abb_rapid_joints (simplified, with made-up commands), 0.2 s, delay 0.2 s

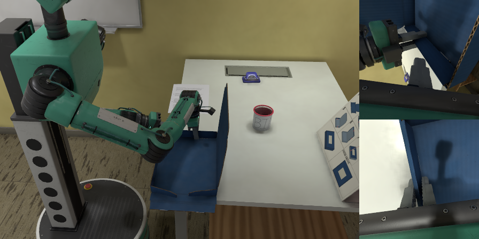R joints 60 -1 -86 77 51 -84 79, 543 133 17, 14 1 -99, -1 -100 -1, 12. L joints -28 -4 -28 124 -65 -47 -53, 432 124 68, 90 24 -36, -40 16 -90, 0. Torso joints 627. Base. Camera 591 -1124 1030, -8 80 -59, 100 8 -2
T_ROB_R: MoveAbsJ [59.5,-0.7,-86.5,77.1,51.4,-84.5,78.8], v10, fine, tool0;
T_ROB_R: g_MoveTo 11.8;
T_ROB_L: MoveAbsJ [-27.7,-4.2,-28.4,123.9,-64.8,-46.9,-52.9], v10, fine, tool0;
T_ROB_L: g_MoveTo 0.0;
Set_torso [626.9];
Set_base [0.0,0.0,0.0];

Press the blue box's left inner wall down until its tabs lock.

T_ROB_R: MoveAbsJ [59.4,-0.5,-86.3,77.2,51.4,-84.2,78.8], v10, fine, tool0;
T_ROB_R: g_MoveTo 0.1;
T_ROB_L: MoveAbsJ [-27.7,-4.3,-28.4,123.8,-64.9,-46.9,-52.8], v10, fine, tool0;
